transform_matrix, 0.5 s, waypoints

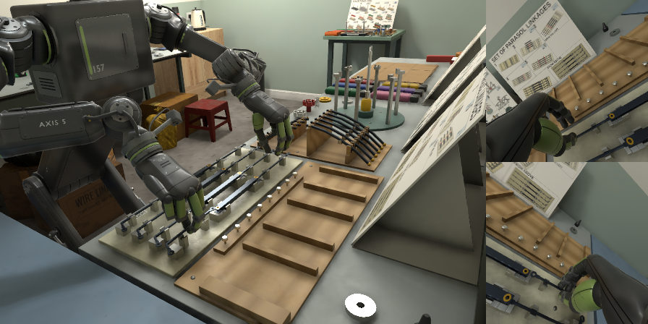R 523 -221 38, 9 0 -100, 99 -7 9, 0, tips 15 40 124, 24 54 126, 7 55 125, -10 42 56, -22 42 51. L 523 87 67, 8 1 -100, -100 -5 -8, 14, tips 15 -32 124, 24 -62 126, 6 -61 125, -10 -40 66, -21 -39 59. Base. Camera 934 -618 420, -52 74 -43, 83 56 -6
right matrix: 0.065 0.994 0.087 0.523 0.998 -0.065 0.001 -0.221 0.007 0.086 -0.996 0.038; gripper: 0.000; thumb: 0.015 0.040 0.124; index: 0.024 0.054 0.126; middle: 0.007 0.055 0.125; ring: -0.010 0.042 0.056; little: -0.022 0.042 0.051
left matrix: 0.052 -0.995 0.083 0.523 -0.999 -0.051 0.006 0.087 -0.002 -0.083 -0.997 0.067; gripper: 0.014; thumb: 0.015 -0.032 0.124; index: 0.024 -0.062 0.126; middle: 0.006 -0.061 0.125; ring: -0.010 -0.040 0.066; little: -0.021 -0.039 0.059
base: 0.000 0.000 0.000

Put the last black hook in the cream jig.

right matrix: 0.079 0.993 0.086 0.523 0.997 -0.079 0.000 -0.217 0.007 0.086 -0.996 0.025; thumb: 0.017 0.052 0.120; index: 0.022 0.048 0.123; middle: 0.006 0.050 0.122; little: -0.021 0.042 0.051
left matrix: 0.052 -0.995 0.083 0.523 -0.999 -0.052 0.006 0.087 -0.001 -0.083 -0.997 0.067; middle: 0.006 -0.062 0.125
